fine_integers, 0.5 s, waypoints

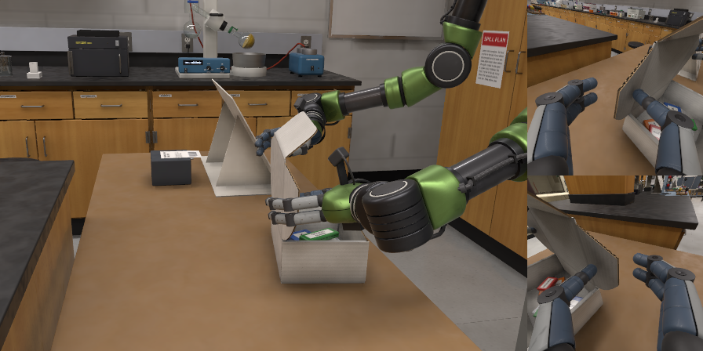R 567 -173 176, 74 62 -25, 65 -76 5, 50, tips 0 -35 146, 12 33 147, -12 33 146. L 569 165 172, 73 -64 -25, -66 -75 0, 49, tips 0 34 145, 12 -33 147, -12 -33 146. Base. Camera 671 963 464, -7 -95 -29, -100 7 3
56742,-17277,17591,-20604,-8094,-16323,5042,0,-3461,14598,1152,3305,14685,-1151,3276,14644,56885,16508,17222,20490,-7777,15899,4948,0,3391,14519,1151,-3278,14696,-1151,-3256,14613,0,0,0

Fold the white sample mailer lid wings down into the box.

57056,-12580,17142,-20723,-7347,-16163,5033,0,-3424,14528,1152,3228,14657,-1152,3244,14670,57122,12435,17248,20690,-7423,16161,4898,0,3373,14519,1152,-3266,14702,-1152,-3268,14608,7,-7,2
